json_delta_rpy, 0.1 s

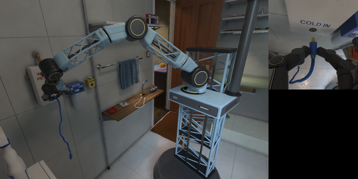R 847 -466 1136, 0 -68 -73, -96 -21 20, 12, tips 0 -19 175, 30 96 176, 0 17 177, -30 94 176. Base. Camera 914 478 1467, -55 -75 -36, -80 60 -4

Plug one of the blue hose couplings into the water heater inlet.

{"arm": {"grip": 0.00}}
